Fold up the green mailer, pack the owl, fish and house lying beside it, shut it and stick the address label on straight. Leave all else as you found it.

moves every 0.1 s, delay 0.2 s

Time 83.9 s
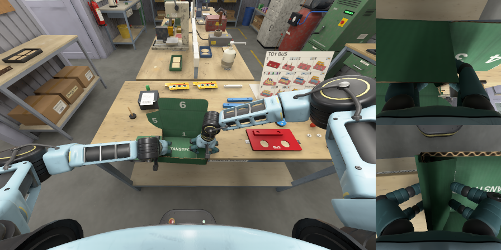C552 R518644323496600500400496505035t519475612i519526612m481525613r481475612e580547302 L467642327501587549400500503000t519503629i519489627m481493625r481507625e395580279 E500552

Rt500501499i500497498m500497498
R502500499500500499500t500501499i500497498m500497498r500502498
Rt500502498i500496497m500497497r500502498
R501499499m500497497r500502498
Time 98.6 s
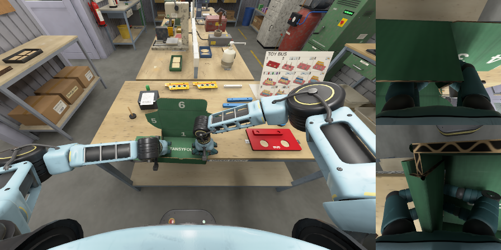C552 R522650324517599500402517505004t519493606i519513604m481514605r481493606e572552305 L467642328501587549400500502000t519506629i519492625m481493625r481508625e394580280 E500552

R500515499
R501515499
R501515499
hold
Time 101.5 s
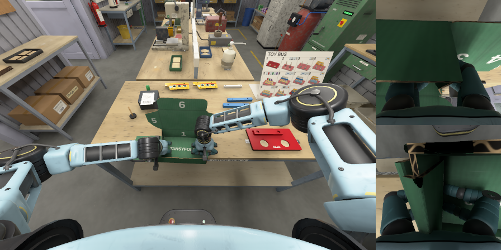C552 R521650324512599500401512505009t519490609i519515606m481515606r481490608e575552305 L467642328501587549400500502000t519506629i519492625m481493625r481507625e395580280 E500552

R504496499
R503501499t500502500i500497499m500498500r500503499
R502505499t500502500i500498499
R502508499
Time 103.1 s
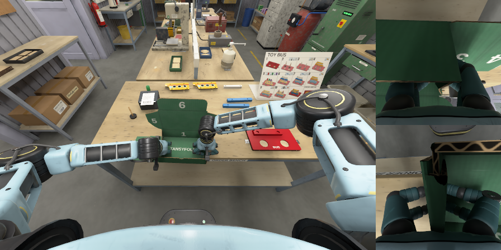C551 R522651325508600500400508505006t519493608i519515607m481516607r481493607e579556304 L467642328501587549400500502000t519506629i519492625m481493625r481508625e395581281 E500552

R503513499
R502508499
R502503499 L501503500500500500500
R502499499 L501502500502500500500e499507495
R502498499 L500501499504500500500e498509492
R502498499 L500501499504500500500e498510491
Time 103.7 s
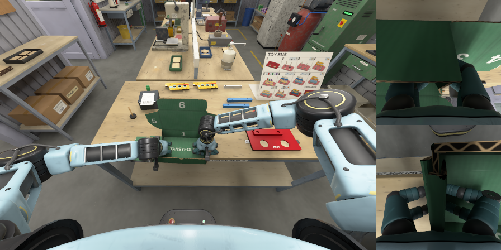C552 R522650324508600500400508505006t519493608i519516607m481516607r481493607e579555303 L467642327501587549400500502000t519506629i519492625m481493625r481507625e395581280 E500552

Rm500498499 L501500499503500500500
R501499499
R500500499
R500502499 L500501499
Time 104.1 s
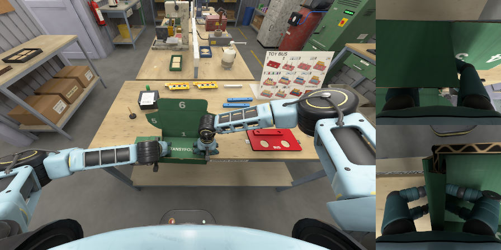C552 R523649323509600499401509505007t519493608i519516608m481516608r481493607e580554303 L467642327501585552400500502000t519506629i519492625m481493625r481508625e394583277 E500552

R500505499
R500507499
R500509499i500498499
R501511499
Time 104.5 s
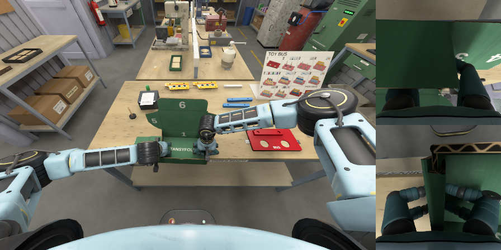C552 R522650324509600500400509505006t519493608i519516608m481516608r481493607e579555303 L467642327501585553400500502000t519506629i519492625m481493625r481508625e394583277 E500552

R501512499
R501513499
R501514499
hold
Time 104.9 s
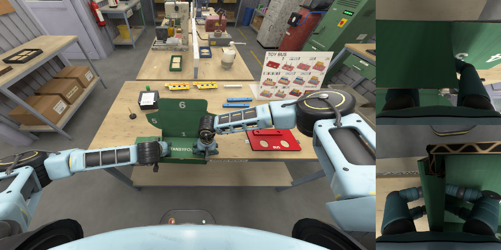C552 R522651324508600500400508505006t519493608i519515606m481515607r481493607e579556303 L467642327501585553400500502000t519506629i519492625m481493625r481508625e394583278 E500552

hold
R502514499
hold
hold
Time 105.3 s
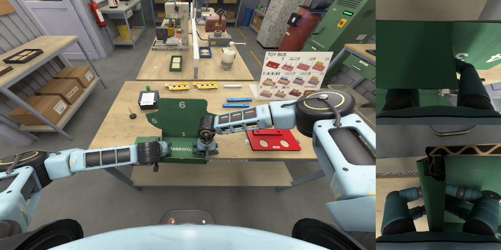C552 R522651325508600500400508504006t519493608i519515606m481515606r481493607e579556304 L467642328501585553400500502000t519506629i519492625m481493625r481508625e394583278 E500552

hold
R501509500500499500500
R500504500500498501500
R500498500500499502500
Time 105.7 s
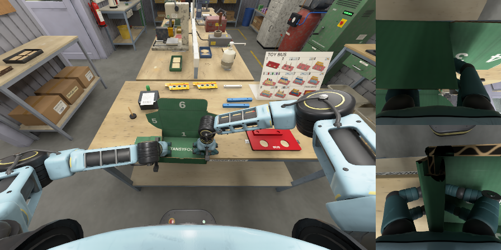C552 R522651325508600500400508504006t519493608i519514606m481515606r481493607e579556304 L467642328501585553400500502000t519506629i519492625m481493625r481508625e394583278 E500552

R499494500500499503500 L500500499
R499494499500499503500 L500500497500499500500
R499495497500498502500 L500500494e500506495
R500497496500498501500e500496500 L500500491500498500500e501509493
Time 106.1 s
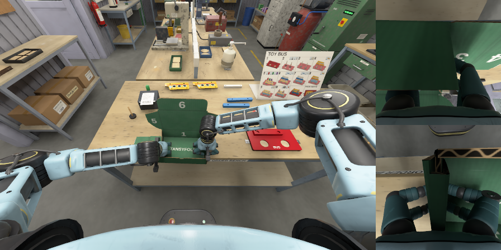C552 R522650324505600500400505503007t519492608i519515607m481515607r481492608e581555302 L467642327501585553400500502000t519506629i519492625m481493625r481508625e394583277 E500552

R500499496500498500500 L500500491500498500500e501510492
Ri500498499 L500500494
R500500498500499500500
hold
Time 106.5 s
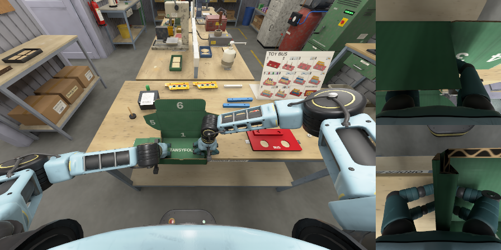C552 R522649323504600500400504501006t519493608i519515608m481515607r481492608e582554302 L467642324500585553400500500000t519506629i519492625m481493625r481508625e394586274 E500552

hold
R500503499
R500506499
R500506499
L501500499
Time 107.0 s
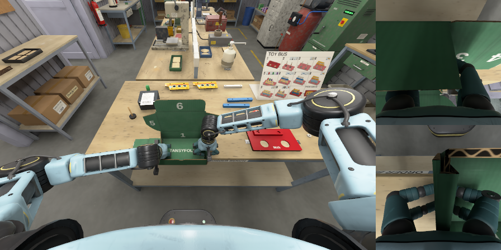C552 R522649323504600500400504500006t519493608i519515608m481515607r481492608e582554302 L467642324500585553400500500000t519506629i519492625m481493625r481508625e394586274 E500552

hold
hold
Lt500499500
Ri500498498 Lt500503502i500505499m500504499r500496499
Lt500518506i500489507m500488507r500512507
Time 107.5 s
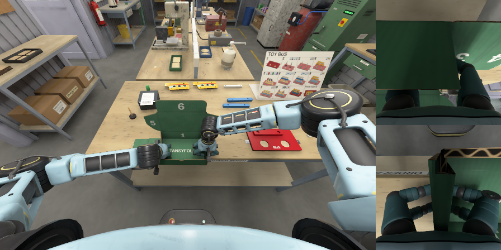C552 R522650323503600500400503500006t519493608i519515607m481515607r481493608e581555302 L467642324500585553400500500000t519507630i519492625m481493625r481508625e394586274 E500552

Lt500536506i500468510m500463510r500531510
Lt500547503i500450507m500451506r500548506
Lt500544499i500452501m500452499r500547500
Rt500501500 Lt501534494i500467496r500533496
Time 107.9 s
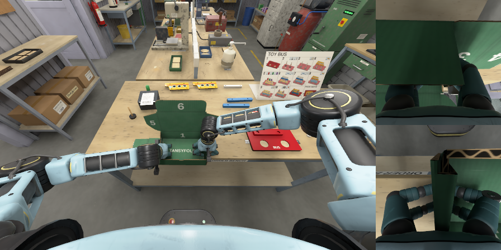C552 R521650323503600500400503500006t519493608i519516607m481516607r481493608e581555302 L467641324500585553400500500032t518524636i519476633m481473634r481525634e394586275 E500552

R501501500 Li500479495
Li500487495
Li500496498
Li500501500
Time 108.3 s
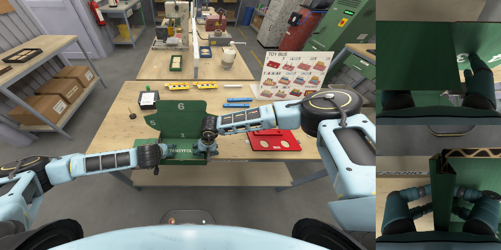C552 R522650323503600500400503500006t519493608i519515607m481516607r481493608e581555302 L467642324500585553400500500112t519566631i519433631m481435631r481565631e394586274 E500552

R501499499i500499500r500501500 L499489496500500499500
R501495499t500499500i500501500m500501500r500499500 L496473492500500498500
R501488499t500497500i500502500m500503500r500497500 L485459487498501493500
R500482499t500495500i500504500m500505500r500495500 L471454482496502487500
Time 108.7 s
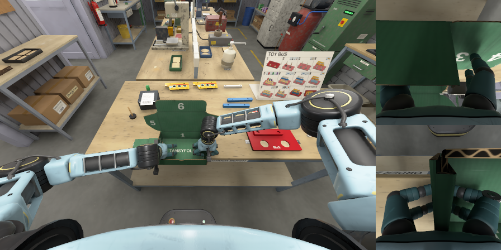C552 R522650323504600500400504500007t519493608i519516607m481516607r481493608e581555302 L467639323501585553400501500112t519566631i519434631m481434631r481566631e393585274 E500552

R500478499t500485500i500510503m500509503r500486500 L454466476492504479500
R499478498t500476507i500522517m500521517r500477508 L441485470489506471500
R497484498t500472518i500529523m500528523r500467523 L439502470488506469500
R492493499t500464521i500540519m500540519r500462522 L446509475491505471500
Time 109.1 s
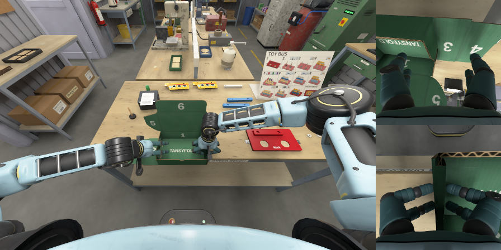C552 R522643323503600500400503500031t519478611i519526613m481525613r481480610e583551301 L454628315521587545403522503112t519566631i519434631m481434631r481566631e376567255 E500552

R489499500t500466514i500529509m500528510r500463513 L455513481493503475500
R487503501i500518502m500518502 L458516485493503478500e500477473
R489504500t500489500i500507499m500508499 L458519486493502478500
R491506499t500497500 L458521485493503477500
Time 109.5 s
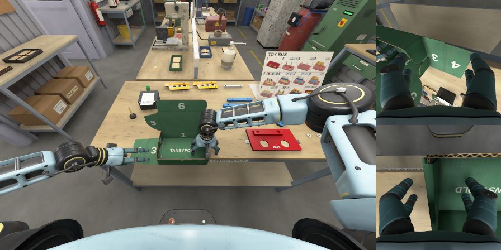C552 R518642323504600500400504500110t519437631i519563631m481562632r481438631e581551303 L437632307551580533415552504112t519566631i519434631m481434631r481566631e372548236 E500552

R493506499r500499500 L460522484493504476500
R495508499i500501500 L462532486492505472500
R498510499 L464547491490505468500
R500510499 L470560500491505469500
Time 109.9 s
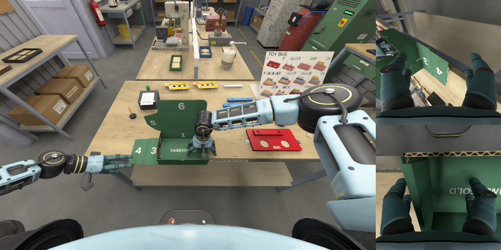C552 R516643323504600500400504500112t519434631i519565631m481566631r481434631e579552303 L425639302570567525430572501112t519566631i519434631m481434631r481566631e372549234 E500552

R501508500 L478567509493504475500
R501508500 L489562513495502484500
L497550512497501492500
L500533509
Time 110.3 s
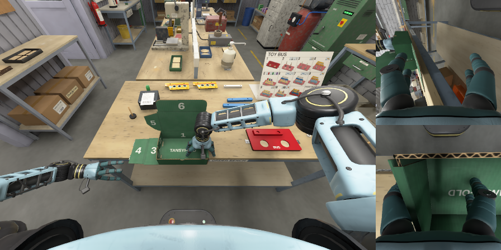C552 R515645324501600500400501500112t519434631i519566631m481566631r481434631e578554304 L415661303591538513462592496112t519566631i519434631m481434631r481566631e379576256 E500552

L501517505
Ri500499501m500500501
hold
L500501500
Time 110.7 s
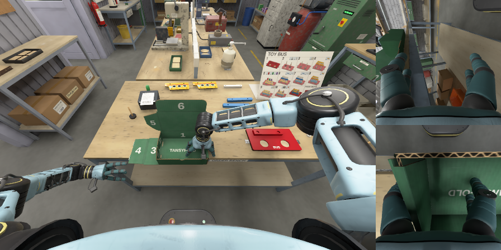C552 R515645324500600500400500500112t519434631i519567631m481566631r481434631e578554303 L414669305593536513465593495112t519566631i519434631m481434631r481566631e386586261 E500552

hold
Rm500499500
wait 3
Ri500498501 L501499501
hold
hold
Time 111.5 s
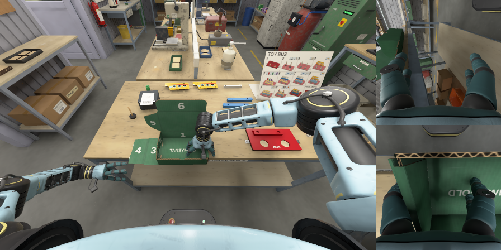C552 R515645324500600500400500500112t519434631i519567631m481566631r481434631e579554304 L414669306592537513464593495112t519566631i519434631m481434631r481566631e386586262 E500552

hold
L511497500500499500500t500494500i500507500m500506500r500494500
L521495500t500487500i500513500m500512500r500488500
L528493500t500488500i500512500m500512500r500488500
L528494500t500488500i500512500m500511500r500489500
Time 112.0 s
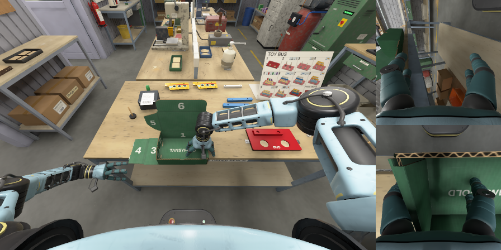C552 R515645324500600500400500500112t519434631i519566631m481566631r481434631e579554303 L416669306592537513464593495109t519563631i519438631m481437631r481563631e384584261 E500552

L523493501t500488499i500512499m500511500r500489500
L517490501500500502500t500488493i500512494m500511496r500489496
L508476501499500505500t500494496i500508495m500511492r500489492
Rm500499501 L500462500499500509500t500496495i500505494m500506495r500494495
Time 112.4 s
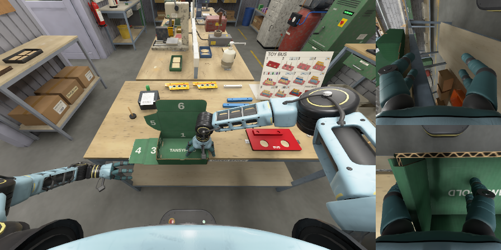C552 R515645324500600500400500500112t519434631i519566631m481566631r481434631e579554304 L425667306592537514464593494082t519549631i519451631m481449631r481550631e382582259 E500552

L497451500498501514500t500497500i500505500m500505501r500495501
L500447500498504517500t500492498i500512499m500511501r500489501
L505446502498508520500t500488497i500518497m500517498r500482498
Ri500498500 L510448505498512522500m500515496
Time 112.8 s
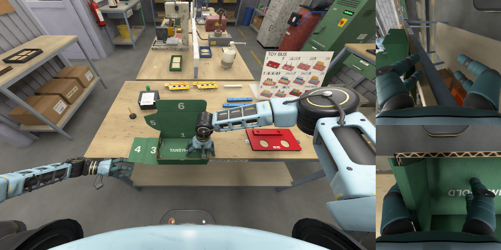C552 R515645324500600500400500499112t519434631i519566631m481566631r481434631e579554303 L426656306588546513455589493064t519540625i519460625m481460626r481540626e376570254 E500552

L515452510499516521500t500495498i500508497m500508497r500491497
L519456516500519519500t500510501i500486500m500483498r500514498
L525460522501518515500t500511501m500477498r500516499
Ri500498501 L531464527501516513500m500476498e507501535
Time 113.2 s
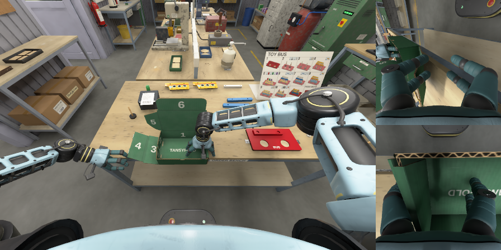C552 R515645324500600500400500500112t519434631i519566631m481566631r481434631e579554304 L429639307575567502433575498037t519529623i519476623m481478624r481524625e372558246 E500552

L537469529501510510500m500483497
L542473529501504508500m500489498
L545480526501496506500m500494499
Rm500499500 L546486521501490505500m500495499
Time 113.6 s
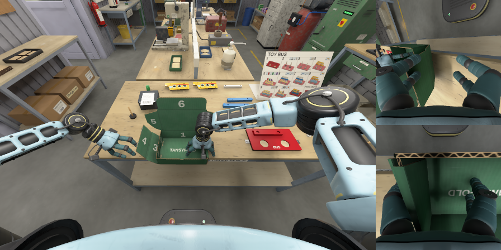C552 R515645324500600501400500500112t519434631i519566631m481566631r481434631e579554304 L440625317560579490422561513063t519540624i519461624m481455622r481539624e375558259 E500552

Ri500497502 L545493512500486504500m500496500
L543499505500486503500m500497500
L538506500500490502500m500498500
L532512499501494500500m500499500
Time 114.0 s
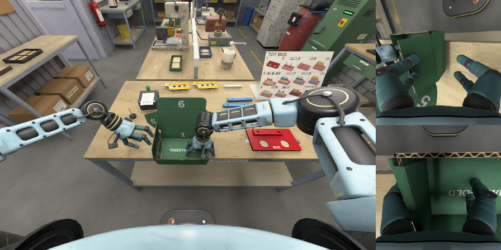C552 R515645324500600500400500500112t519434631i519567631m481566631r481434631e579554303 L455621323556583496417556505063t519540624i519460624m481455622r481540624e379559267 E500552

L525517499m500500501
L519518499m500500501
L512513500500500500500m500504501
Rm500499501 Li500498500m500505501
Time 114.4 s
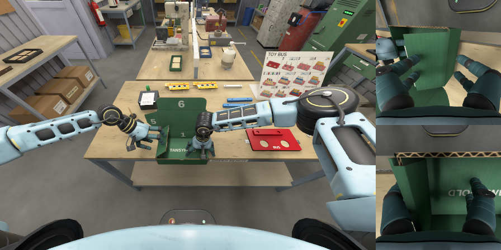C552 R515645324500600500400500500112t519434631i519567631m481566631r481434631e579554303 L466625323555583501417555499062t519540624i519461623m481455623r481540624e382561273 E500552

hold
hold
Ri500496502 L505523499499500520500t500495495i500505493m500508493r500494493
L508542499499500537500t500494493i500506493m500507493e539497549
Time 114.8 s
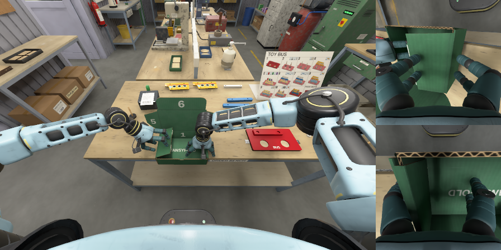C552 R515645324500600500400500500112t519434631i519567631m481566631r481434631e579554303 L468627324555583500417555499063t519540624i519461623m481459624r481540624e383562274 E500552

L507544501500500539500t500494493i500506493m500507493r500494493
Ri500496501 L501530503502500529500t500494494i500507494m500508494r500494494
L497517501502500518500t500494495i500498501m500499501r500494495
L495512499501500513500t500495496r500495496
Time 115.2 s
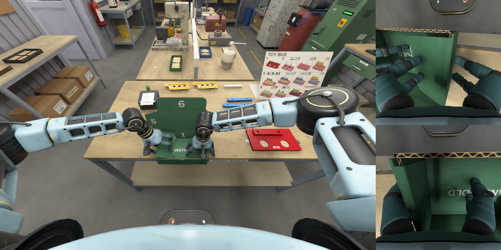C552 R514645324500600500400500500112t519434631i519567631m481567631r481434631e578554303 L469639323524597499403524499050t519533617i519467616m481466617r481533617e394561288 E500552

Rm500497501 L495509500500500510500t500496496r500496496
Ri500495502 L495507500500500509500r500497497
L496505500500500508500t500497498
L496504500500500508500t500496498r500497498
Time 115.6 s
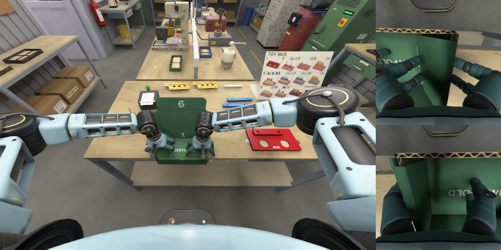C552 R515645324500600500400500500112t519434631i519566631m481566631r481434631e578554303 L468643323509600500400509499045t519527611i519465618m481465618r481527612e399562292 E500552

Ri500495502 L496503500500500507500t500496499r500497498
L495502500500500506500t500496499r500496499
L495501500500500505500t500495500r500496499
L495500500500500505500t500495500r500495500
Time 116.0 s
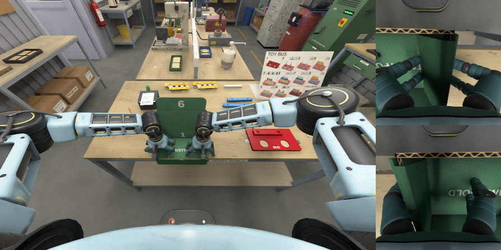C552 R514645324500600500400500500112t519434631i519567631m481566631r481434631e578554303 L466644323500600500400500499042t519522609i519465618m481464618r481524609e402561293 E500552

Ri500494502 L496500500500500504500t500495500r500495500
Lt500495500r500495500
L498501500500500498500t500495500r500495500
L498502500500500493500t500495500r500495500
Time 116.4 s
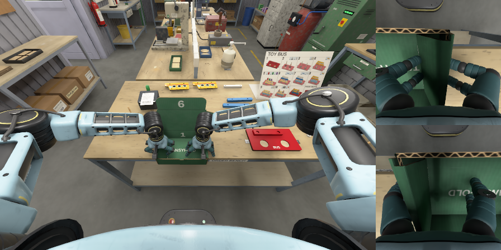C552 R514645324500600500400500500112t519434631i519567631m481566631r481434631e578554303 L465644323495600500400495499037t519517609i519464618m481464618r481520609e403561294 E500552

Rm500497501 L498501500500500487500t500501500r500495500
L499500500500500483500t500502500r500495500
Ri500494503 L500499500500500481500t500502500r500495500
L501499500500500481500r500495500
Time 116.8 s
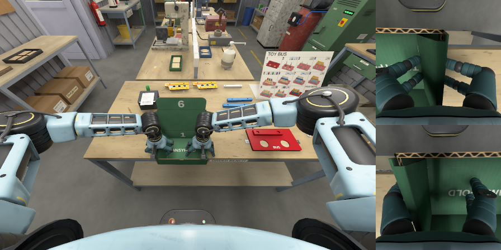C552 R514645324500600500400500500112t519434631i519566631m481566631r481434631e578554303 L465645323504600500400504499034t519514609i519464618m481463619r481513609e398562290 E500552

L501499500500500486500t500497499i500507499m500507499r500496498
Lt500492495i500520494m500520494r500489491
Lt500488490i500531486m500531486r500483483
Lt500489491i500529485m500530485r500482483
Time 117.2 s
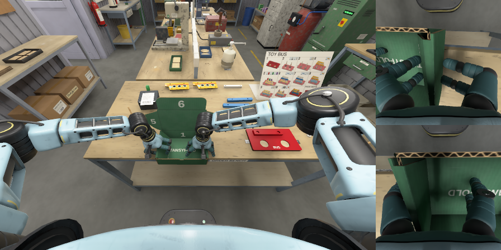C552 R515645324500600500400500500112t519434631i519566631m481566631r481434631e579554303 L465644324522597500403522499034t519514609i519464618m481464619r481511610e393563285 E500552

Lt500492494i500519490m500520490
Lt500493495i500516492m500516492
Li500510495m500511495
Ri500495501m500499501 Lt500486495i500511486m500511485r500478483
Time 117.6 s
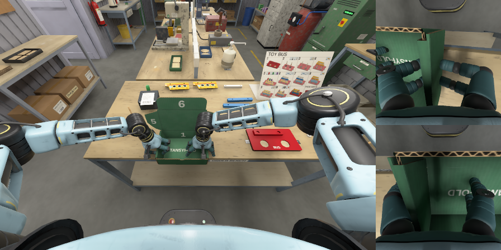C552 R515645324500600500400500500112t519434631i519566632m481565631r481434631e579554303 L465645323524597500403524499005t519506604i519485612m481485612r481506606e392564284 E500552

hold
Rm500500501 Lt500487494
Ri500497501 L505496500i500514485r500481482
Ri500499501m500502500 L505496500501500500500t500491494r500483483
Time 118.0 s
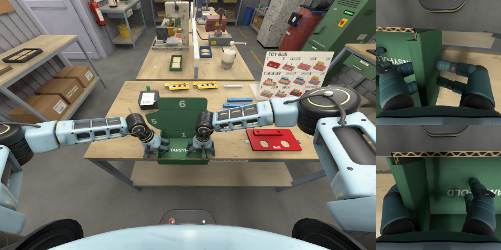C552 R515645324500600500400500500112t519434631i519563632m481563632r481434631e580554303 L465645323524597499403524499003t519501605i519482611m481482611r481501607e392564284 E500552

L506497500501500505500t500494496i500511490m500511490r500486487
Ri500500501m500503499r500500501 L507499500501500511500t500496498i500507493m500507493r500488490
Rm500504499 L506501501501500516500t500497499i500504495m500504495r500490492
Ri500501500m500504498 L506503501501500518500t500498500i500505494m500505494r500493496
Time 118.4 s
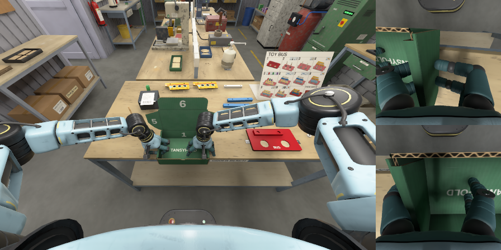C552 R515645324500600501400500500112t519434631i519563632m481564633r481434631e580554303 L465645323522597500403522499004t519501605i519481611m481481611r481501607e393564285 E500552

Rm500505498 L506506500500500514500t500498500i500504495m500504495
Ri500501499 L506509500500500509500t500499501i500503497m500503497r500494498e518499514
Ri500501499m500505497 L506512500500500505500i500502498m500502498r500495498e513503509
Rt500500499i500502499m500506497r500501500 L506515500t500499502i500501499e511505507
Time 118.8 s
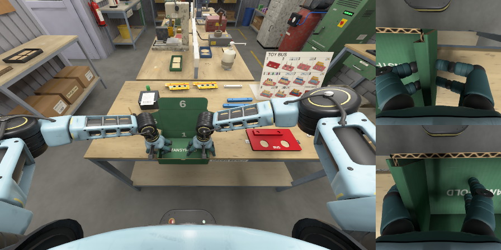C552 R515645324500600500400500500112t519434631i519564632m481564632r481433631e580554304 L464646324504600500400504498004t519501605i519481608m481480608r481500606e400563292 E500552

L506516500m500501499r500496500
Ri500502499 L506516500t500499501
Ri500503499m500505498 L506514499i500501500
L506513499r500496501
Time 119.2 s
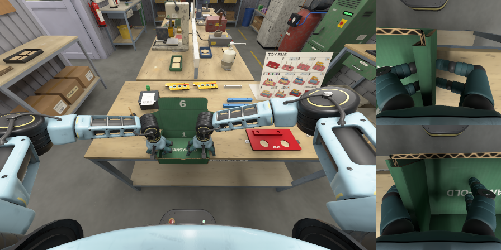C552 R515645324500600500400500500112t519434630i519564632m481566631r481434631e579554304 L464649324502600501400502498005t519502607i519480607m481480607r481501604e401564293 E500552

Rt500500501i500504499 L506511499
Rm500501500 Lm500501500
Ri500504499m500500501r500501500
Ri500504499m500499501
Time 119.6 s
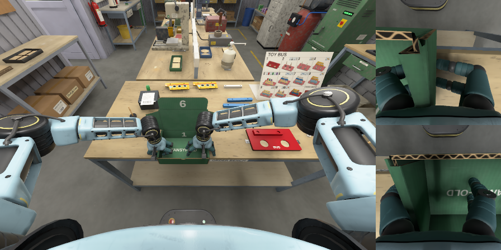C552 R515645324500600500400500500112t519434630i519564631m481569629r481434631e579554304 L464651325502600501400502498005t519502607i519481607m481480607r481501604e401564293 E500552

Rt499501500i500505499m500498501
R500505499m500497501
R500491499m500497501 L504505499t500497499i500503499m500503499r500494499
R500471499m500496501e499480500 L503502499m500504499
R506448503i500505498e509468496 L502499499r500494499
R515434506t501500500i500499500m500499500e518463491 L502498500
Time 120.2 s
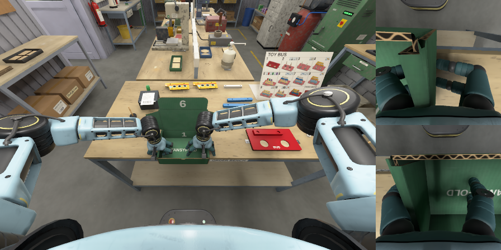C552 R515645324501600500400501500112t518434631i519566632m481568630r481434631e579554304 L464651324502600501400502498005t519502607i519481607m481480607r481500604e401564293 E500552

R531437512 L502498505i500504498m500505498
R545448519i500497501 L502499513500501501500i500505497m500506497
R548464521r500499500 L502499523
R540477518 L501500532500501501500
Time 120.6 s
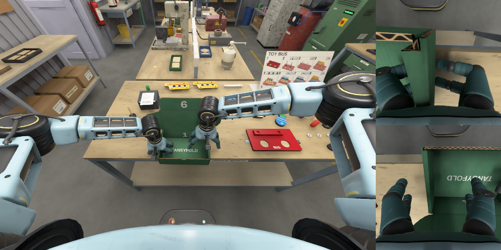C552 R521623326503600500400503500112t519434631i519567631m481566631r481434631e588541298 L464650325501600500400501498005t519501607i519480608m481479608r481499606e402564292 E500552

R525488511 L500500537
R512495504 L500500538500501500500
L500500534
L500500527
